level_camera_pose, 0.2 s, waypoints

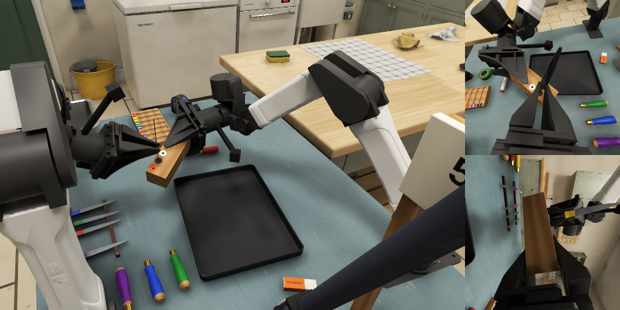R -124 429 585, -86 7 -51, 8 -96 -27, 38. L -141 378 524, 77 53 36, 23 30 -93, 11. Camera 568, 2 60 80, 100 -3 0
R469607396414507449508404473038 L465594381577553536523530407011

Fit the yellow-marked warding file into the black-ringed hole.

R469607396415507448508404473028 L465596381576554536522530407001
